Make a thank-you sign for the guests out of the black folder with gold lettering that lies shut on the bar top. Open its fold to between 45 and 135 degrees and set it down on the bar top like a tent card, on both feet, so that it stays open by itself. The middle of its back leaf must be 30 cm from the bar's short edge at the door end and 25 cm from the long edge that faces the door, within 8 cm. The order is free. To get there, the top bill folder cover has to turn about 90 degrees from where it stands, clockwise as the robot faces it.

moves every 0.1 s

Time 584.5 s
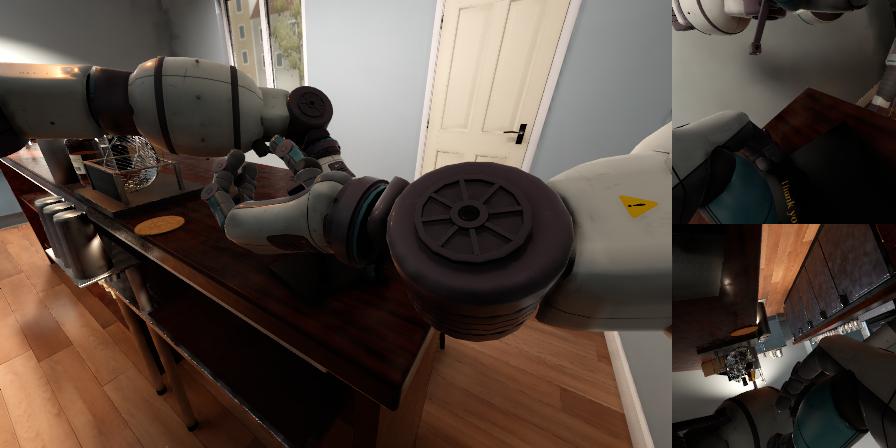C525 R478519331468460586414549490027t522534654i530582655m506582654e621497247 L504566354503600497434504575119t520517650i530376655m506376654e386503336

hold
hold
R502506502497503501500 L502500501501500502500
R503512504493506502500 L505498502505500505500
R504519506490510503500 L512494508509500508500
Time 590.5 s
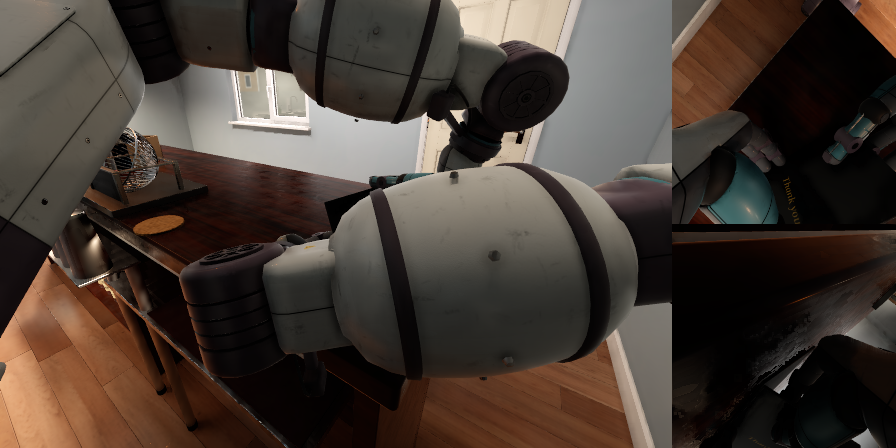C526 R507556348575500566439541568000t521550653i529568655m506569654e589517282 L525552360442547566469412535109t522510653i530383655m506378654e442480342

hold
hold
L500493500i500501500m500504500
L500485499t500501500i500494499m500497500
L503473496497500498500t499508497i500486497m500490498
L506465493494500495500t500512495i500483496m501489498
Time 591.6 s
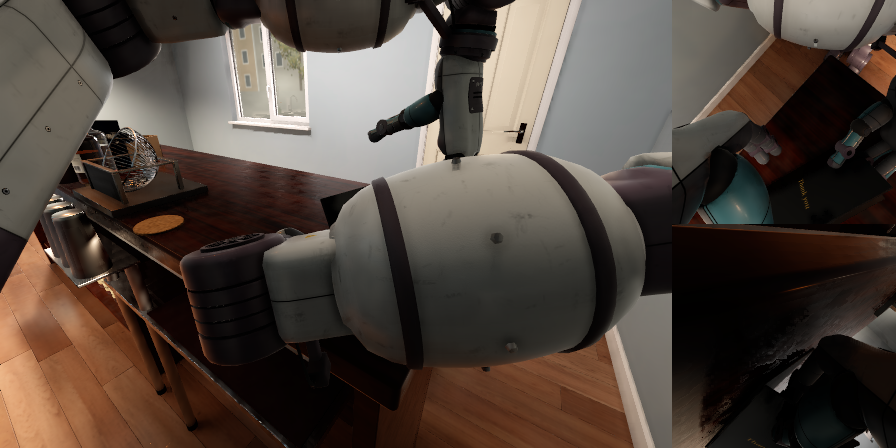C526 R506554349572500569439547564000t521550653i529568655m506569654e589515282 L527530357455574551451432555119t523519649i530365651m506364652e432479340

R496486510490491490500 L481481514487497487500t500501500
R495484512489491488500 L477486518490492487500t498500500
R494485511488490487500e499475491 L476491518492488487500
R495486511489490487500e498475491 L474493519493486487500
R496487510490490487500 L472493520493486487500
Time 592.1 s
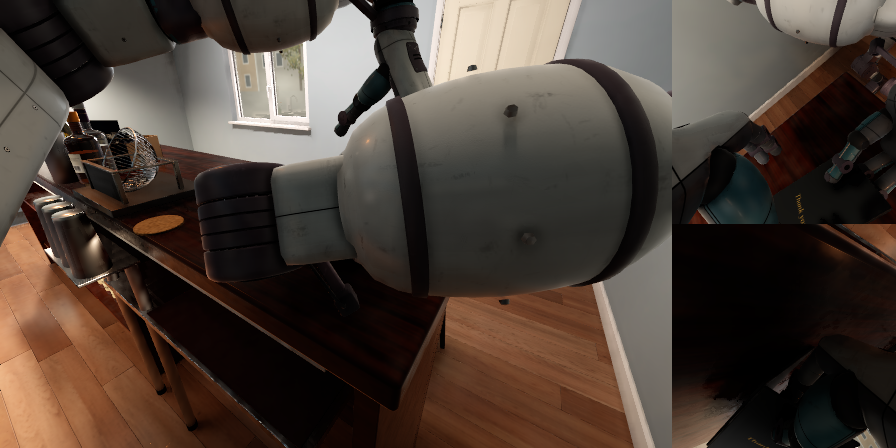C526 R503547355560500580443570543000t521550653i529568655m506569654e590504278 L516524365468589531429456554119t522519649i530365651m506364652e413488341

R496488510490491486500 L470493522493486487500
R496489510490491486500 L468494524493486488500
R497489510491490486500 L466494525493486488500e462526496
R498490509492490486500 L466494525493487487500
R498491508492491485500 L466495524493487487500
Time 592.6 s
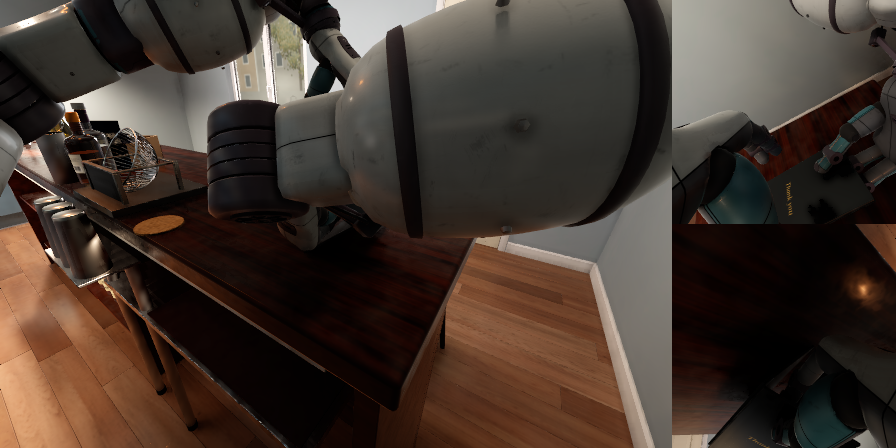C526 R501542360545500589457588522000t521550653i529568655m506569654e588495274 L500522377484598513410480538119t522519649i530365651m506364652e394500339

R498492508492491485500e496494499 L466495524494486487500
R498493508493490484500e499505503 L465495524494486488500
R500495508494490484500 L466495524494486488500
R500496509495491484500 L471496521494489490500
R500495508495491484500e497498501 L477497516495491492500
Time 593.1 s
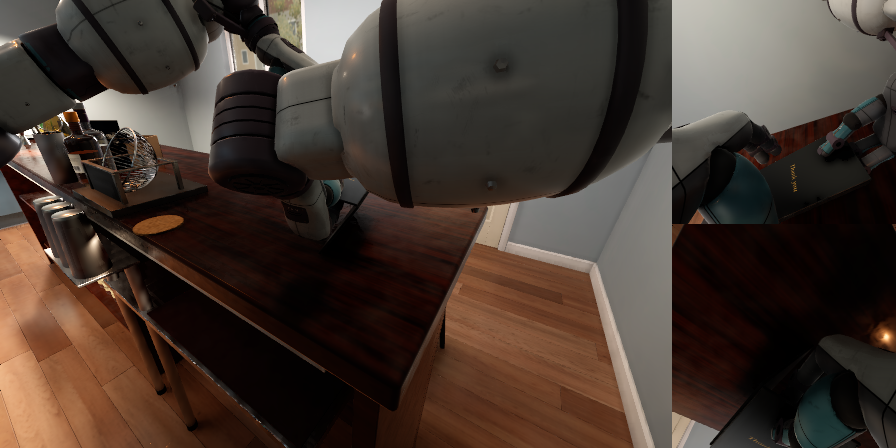C526 R499539365530500596481598506000t521550653i529568655m506569654e587493274 L485519388502600500402502518119t522519649i530365651m506364652e378511334

R500497507496491484500e500507504 L487498508498495495500
R503499507496491484500e499505503 L496499503
R504500508497491484500
R503500508497490483500
R503502508498490483500e500500500
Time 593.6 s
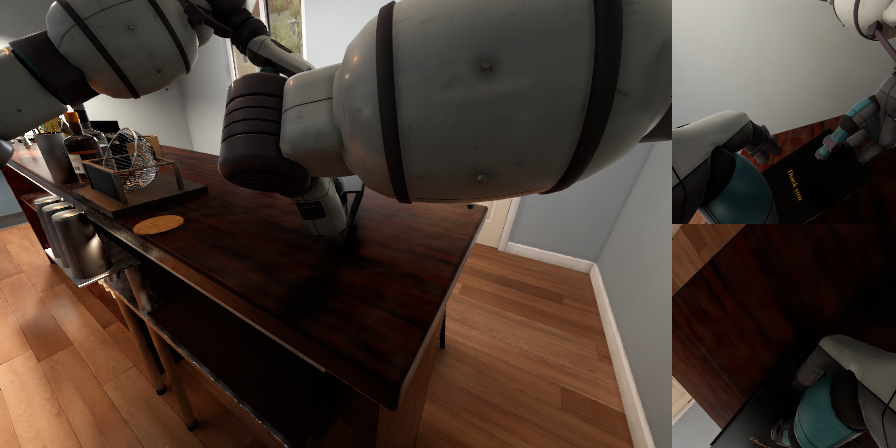C526 R500539369513500599510599498000t521550653i529568655m506569654e586493274 L483519389505600499401505515119t522519649i530365651m506364652e376513333

R503503508499491483500e504509503
R506505509499491483500e503507502
R507505510500491483500e502500499
R507505510500491483500e504502499 L500500500
R505506509501490483500e506511502
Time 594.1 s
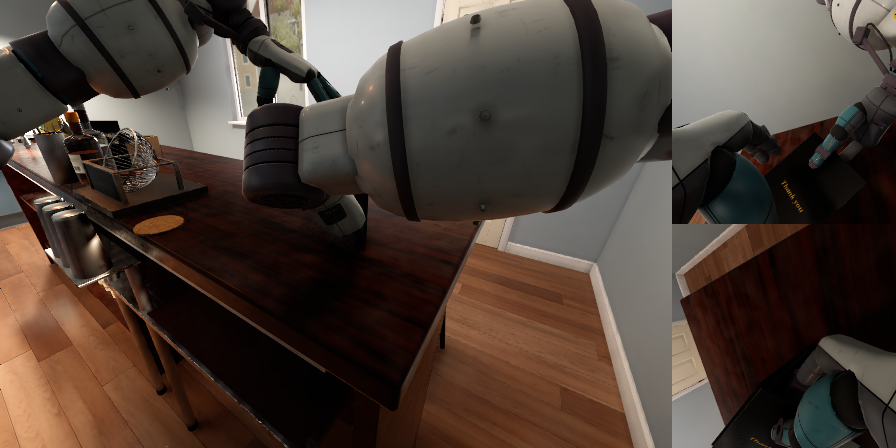C526 R502541374496500600539592501000t521550653i529568655m506569654e587495275 L483519389505600500401505515119t522519649i530365651m506364652e376513333

R507507510501490483500e508509500
R509507511502491483500
R510507512503491484500
R508507511503490484500e507505498
R509506512503490483500e511514500
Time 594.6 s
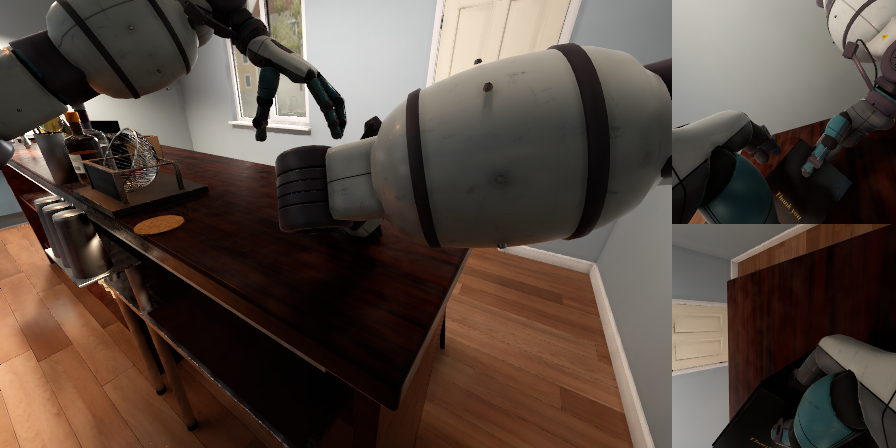C526 R505545380479500598563577514000t521550653i529568655m506569654e591497274 L483519389505600500401505515119t522519649i530365651m506364652e376513334

R510507513504491483500e511512499
R511507515505491484500e507503497
R510506515506490484500
R510505515506490484500t504524491
R510506515506491485500
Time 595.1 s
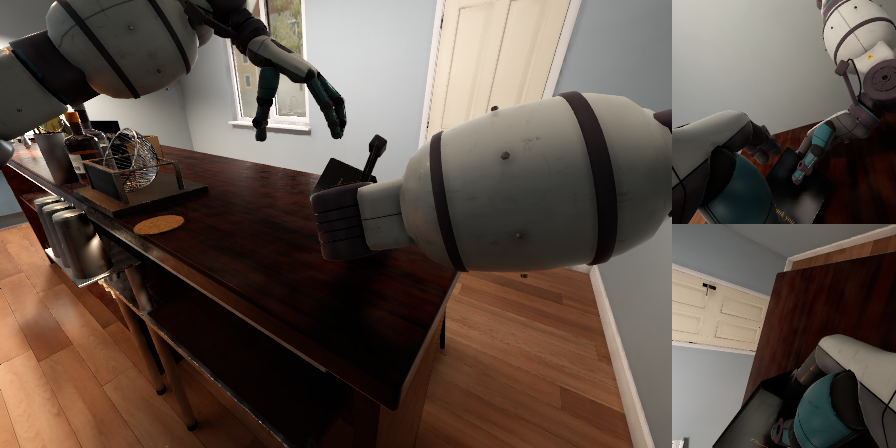C526 R509548387463500593578554531000t521549653i529568655m506569654e594499273 L483519389505600500401505515119t522519649i530365651m506364652e376513333

R510504516506492487500
R508503514505493489500
R505502508503495493500
R502501502502498498500
hold
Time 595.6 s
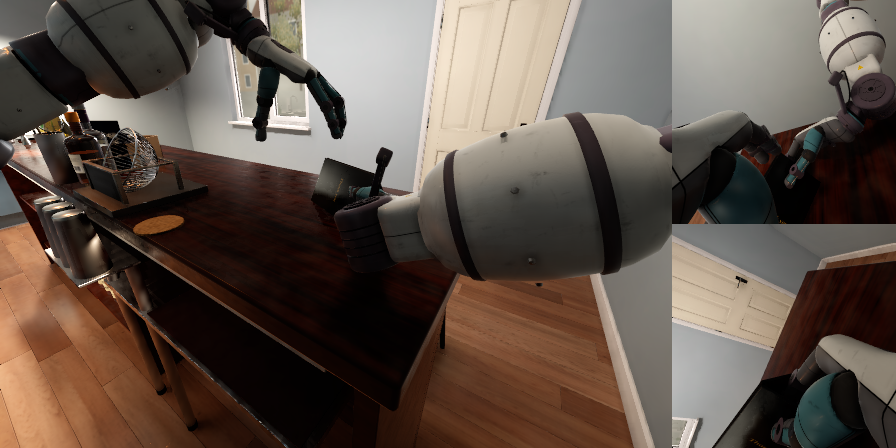C526 R512549392455500589581541541000t521550653i529568655m506569654e596499272 L483519389505600500401505515119t522519649i530365651m506364652e376513333

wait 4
L500500499
hold
hold
hold
R494504497
R488509494
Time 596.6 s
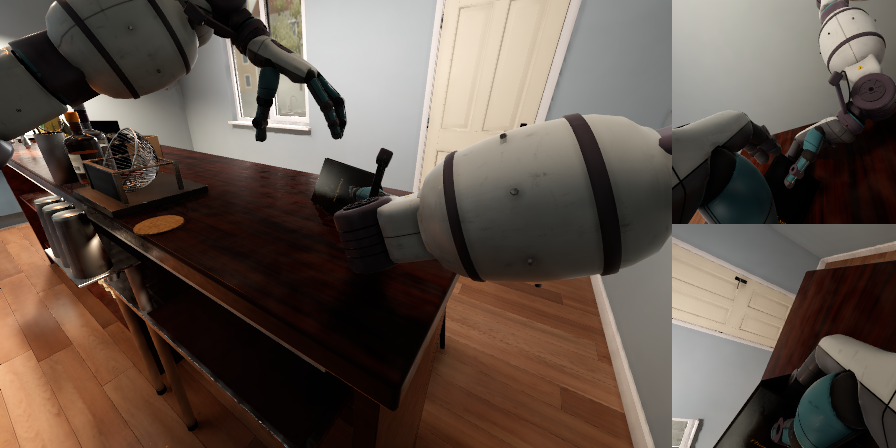C526 R511549391455500589581542541000t521550653i529568655m506569654e595499272 L483519389505600500401505515119t522519649i530365651m506364652e376513333

R483511492
R483510492
R484510492 L500500500
R486509494i500481492m500495498
R490506496
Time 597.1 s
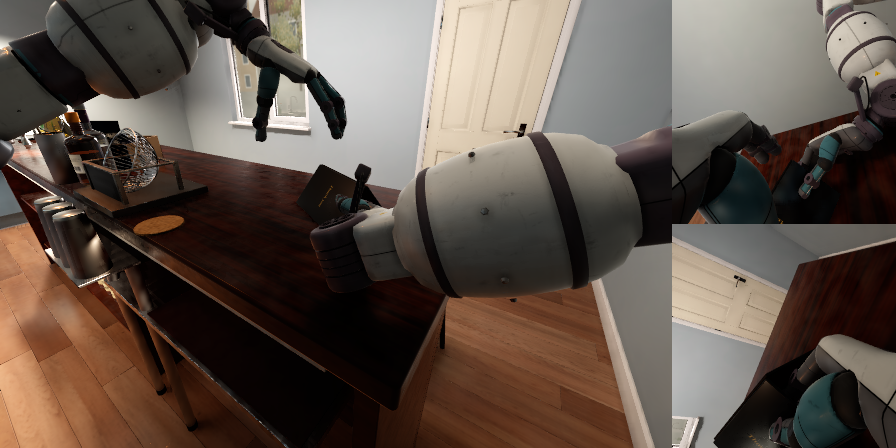C526 R504553387455499589581542541000t524549654i530569655m506565653e591502276 L483519389505600500401505515119t522519649i530365651m506364652e376513333

R494505497
R497503499t498525490m500499500
hold
R499502500
hold
hold
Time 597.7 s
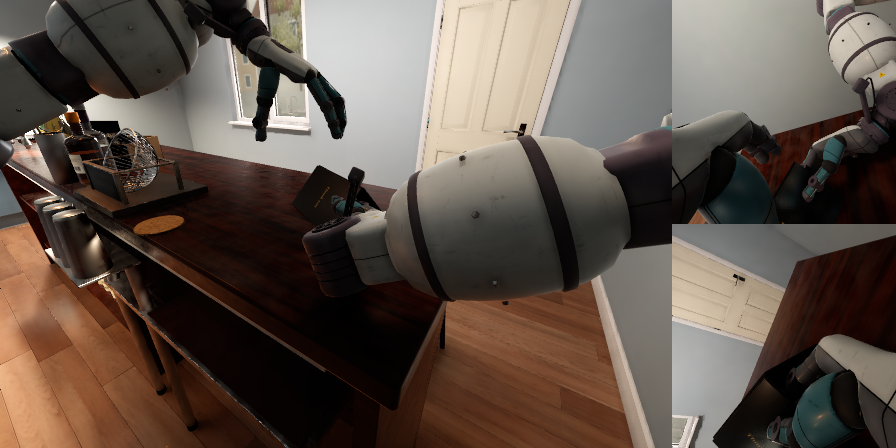C526 R502554387455499589581542541000t526549654i533569655m506564653e590502277 L483519389505600500401505515119t522519649i530365651m506364652e376513333

R500500500502500495500t496525490
R500497500504500491500
R499495500505500490500e497500502
R500495500505500490500e503511503
Re506512502
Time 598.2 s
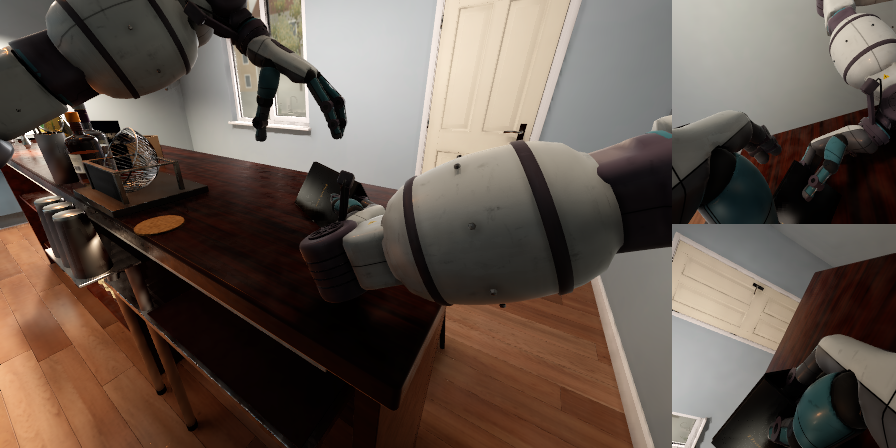C526 R502552387455500589586529543000t525549654i533569655m506565653e590502277 L483519389505600500401505515119t522519649i530365651m506364652e376513333

hold
R501500501501500499500
hold
R500501500
Rt496525490i496480491m500499500
